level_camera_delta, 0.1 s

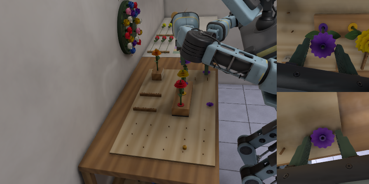R 341 720 1333, 0 100 1, 26 -1 96, 50. L 184 550 1153, 0 100 0, -48 0 -88, 51. Base. Camera 1545, -5 53 85, 99 10 0

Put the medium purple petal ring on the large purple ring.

R499500500500500500497 L500512500500500500499 B500500500
